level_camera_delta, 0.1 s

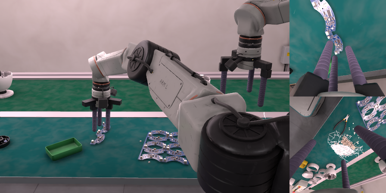R 303 368 885, 0 100 0, -100 0 3, 116. L -179 562 1059, -8 100 -3, 97 7 -24, 41. Camera 616, 0 38 92, 100 1 0

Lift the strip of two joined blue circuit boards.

R500500500 L500505504501501500500
